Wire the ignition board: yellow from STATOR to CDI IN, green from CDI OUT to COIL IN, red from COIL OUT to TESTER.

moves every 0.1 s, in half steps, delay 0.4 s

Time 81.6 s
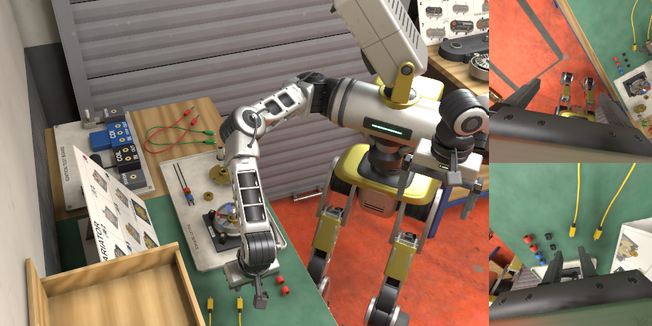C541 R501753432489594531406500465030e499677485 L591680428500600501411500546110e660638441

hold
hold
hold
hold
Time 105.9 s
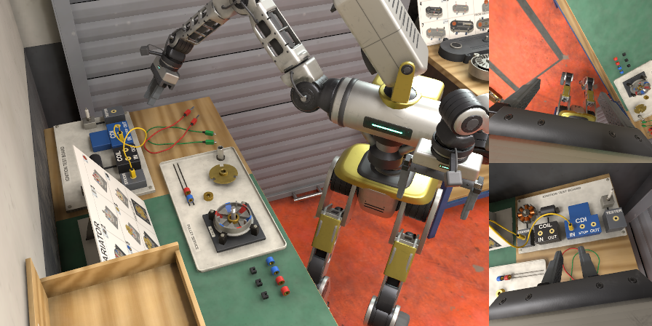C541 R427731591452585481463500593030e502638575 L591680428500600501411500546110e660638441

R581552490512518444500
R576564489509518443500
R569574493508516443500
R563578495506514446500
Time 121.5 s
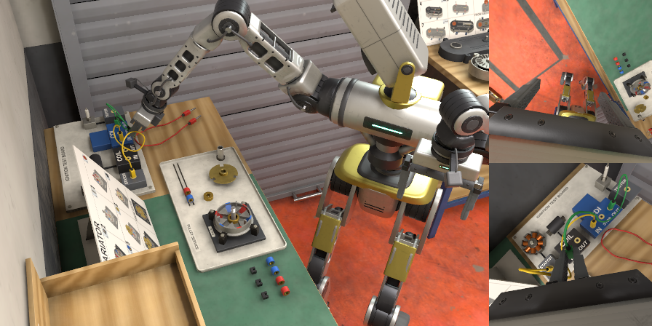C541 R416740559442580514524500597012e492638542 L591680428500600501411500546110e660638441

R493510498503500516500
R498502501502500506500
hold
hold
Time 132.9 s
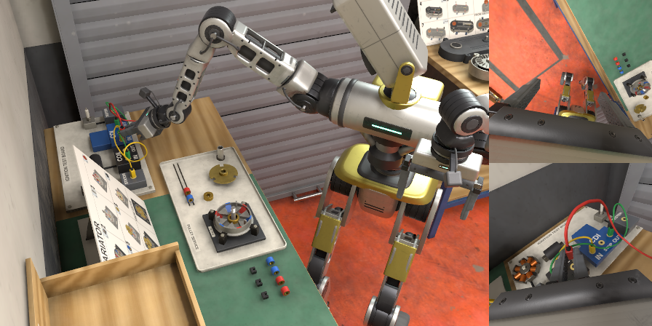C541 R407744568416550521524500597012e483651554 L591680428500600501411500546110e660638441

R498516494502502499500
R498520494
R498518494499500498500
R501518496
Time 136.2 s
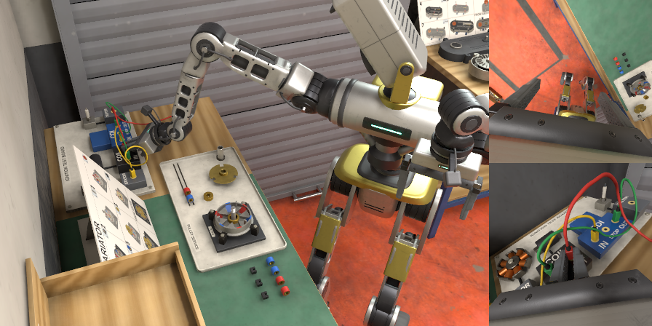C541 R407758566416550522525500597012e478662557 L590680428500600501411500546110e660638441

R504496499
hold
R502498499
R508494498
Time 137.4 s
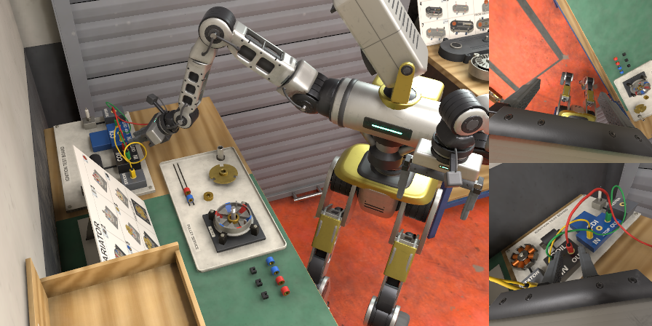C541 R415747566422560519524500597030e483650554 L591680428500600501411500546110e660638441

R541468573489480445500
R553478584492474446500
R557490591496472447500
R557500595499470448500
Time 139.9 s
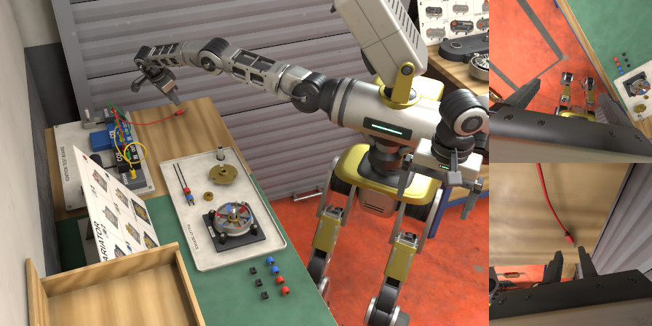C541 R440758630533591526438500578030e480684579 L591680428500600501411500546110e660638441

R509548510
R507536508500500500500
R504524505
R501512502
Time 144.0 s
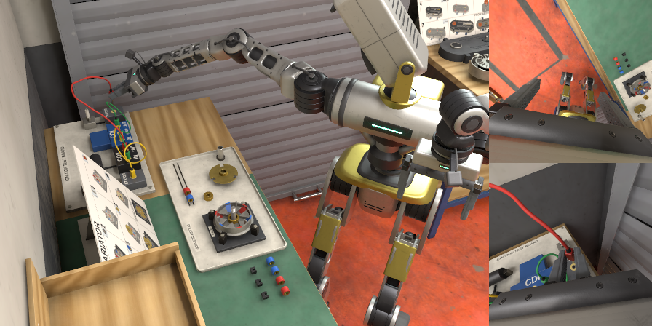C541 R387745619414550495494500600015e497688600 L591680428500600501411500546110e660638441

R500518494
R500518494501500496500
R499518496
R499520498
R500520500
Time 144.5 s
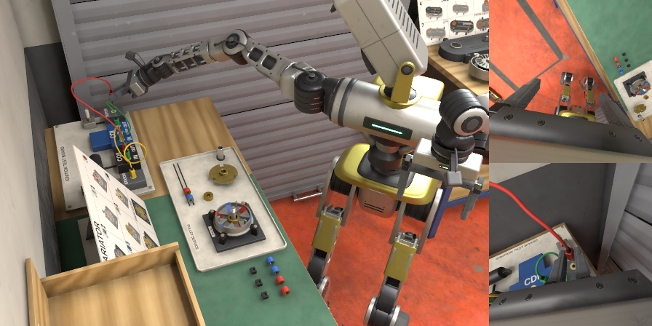C541 R387746619414551495494500600015e497689600 L591680428500600501411500546110e660638441

R500520500
hold
R501504502
hold
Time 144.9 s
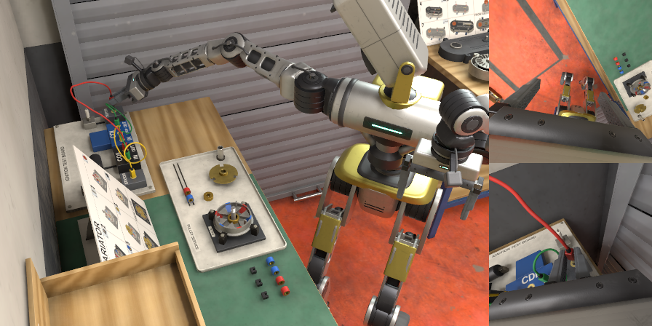C541 R387750618415552495494500600015e495691599 L591680428500600501411500546110e660638441

hold
R501512502
R501520502
R501526502
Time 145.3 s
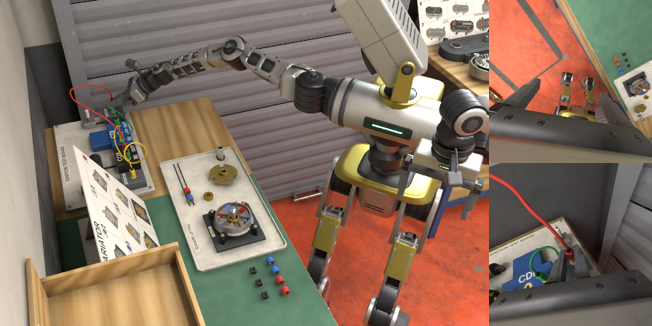C541 R387753618415552495494500600015e495693598 L591680428500600501411500546110e660638441

R500526500
R500530500
R500536500
R500534500
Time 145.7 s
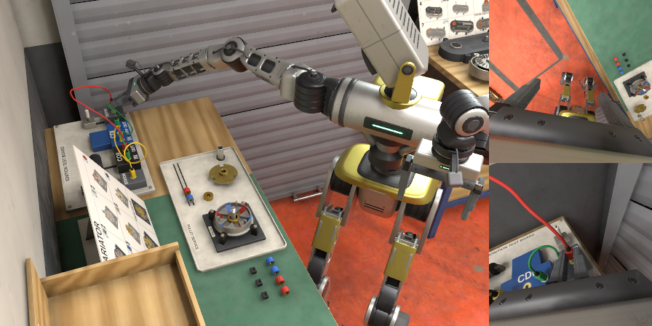C541 R387754618414552495494500600012e495695598 L591680427500600501411500546110e660638441

R500530500
R500532500
hold
hold
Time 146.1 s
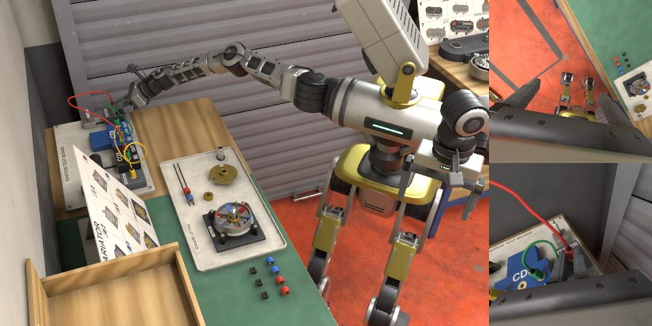C541 R387757618414551495495500600012e495698598 L591680427500600501411500546110e660638441

R500524500
R500514500
R500504500
R500496500
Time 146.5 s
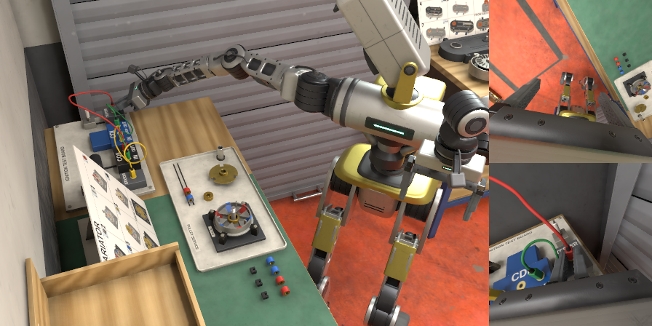C541 R387757618413549495495500600012e495700597 L592680427500600501411499546110e660638441

hold
R500494500
hold
hold
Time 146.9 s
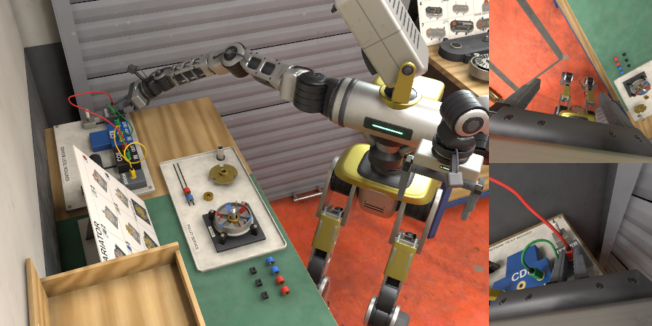C541 R387757618414551495494500600012e495698598 L591680428500600501411500546110e660638441

R501494502500500500518
R503494501
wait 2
R504492501
R509488501
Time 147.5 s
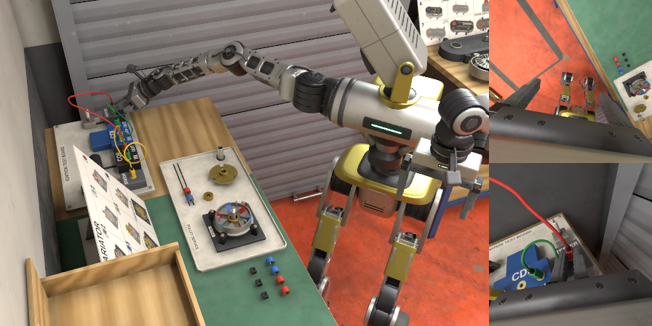C541 R387757618415552495494500600012e495697598 L591680428500600501411500546110e660638441

R528486502
R543472503499500496507
R551452503501500489500
R549442502501500483510
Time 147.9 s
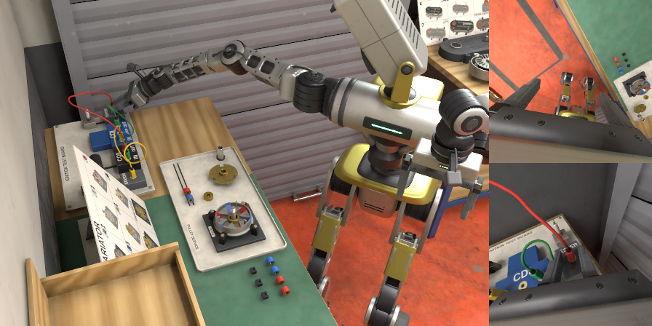C541 R388756618414552495494500600030e495696598 L591680428500600501411500546110e660638441

R542440502501500477500e510396486
R539440503502498472509
R537440503501498470500
R538438501501500468510
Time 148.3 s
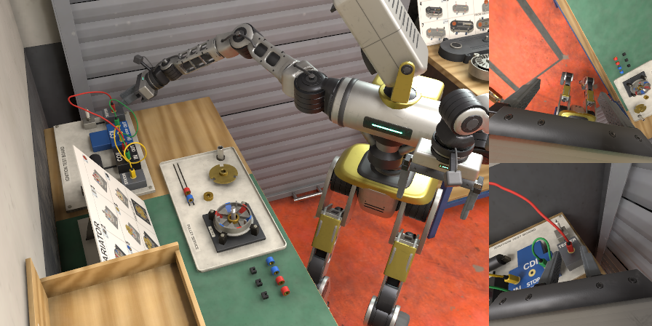C541 R397749619417556496495500600047e502686604 L591680428500600501411500546110e660638441

R539436503502500466500
R540434502502500466504
R534442502501500470500
R526454502501500477500
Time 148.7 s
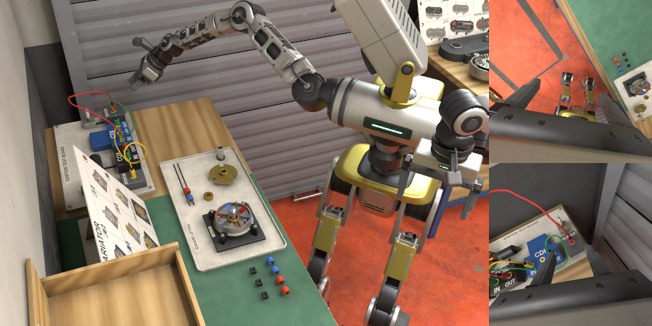C541 R405736619430572496494500600066e502665598 L591680428500600501411500546110e660638441

R515474502502500485500
R506490500
hold
hold
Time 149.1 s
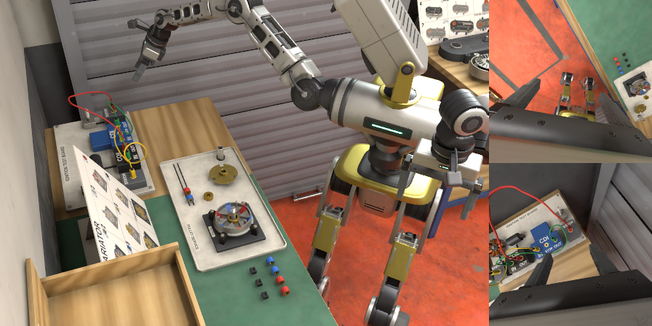C541 R413723619448586497495500600070e500651587 L591680428500600501411500546110e660638441

hold
hold
R501502502
hold
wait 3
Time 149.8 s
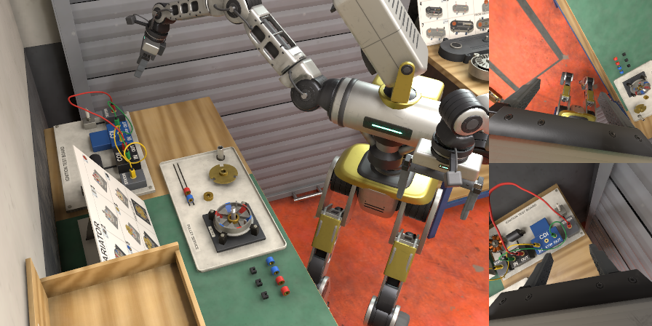C541 R414720620452588498495500600070e499650585 L591680428500600501411500546110e660638441

hold
hold
hold
hold
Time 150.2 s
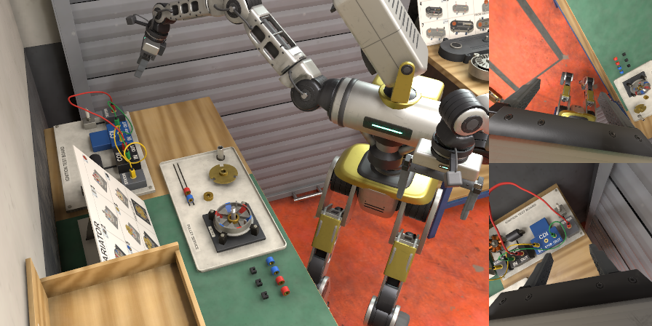C541 R414721620452588498495500600070e499650585 L591680428500600501411500546110e660638441

hold
hold
hold
hold
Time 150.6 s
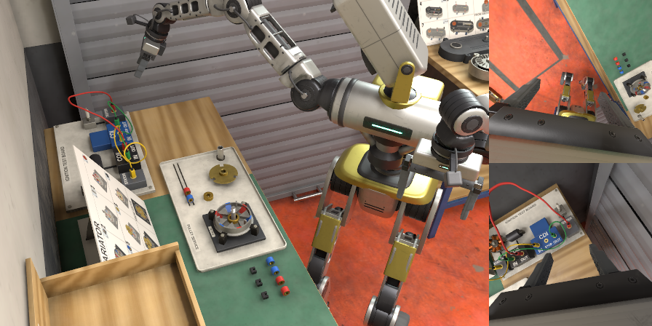C541 R414721620452588498495500600070e499650585 L591680428500600501411500546110e660638441

done
